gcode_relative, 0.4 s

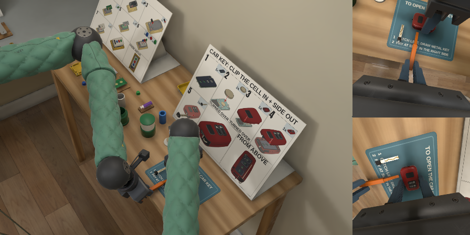R 755 -175 24, 0 0 -100, 98 18 0, 39. L 631 -179 25, 46 9 -88, 18 -98 0, 11. Base. Camera 423 -793 1116, 29 58 -76, 90 -43 1

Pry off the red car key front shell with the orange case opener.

T1 G91 G1 X0.0 Y0.0 Z0.0 A0.0 B0.0 C0.0 S31.4
T2 G91 G1 X8.2 Y2.5 Z-1.6 A0.0 B0.0 C0.0 S7.3
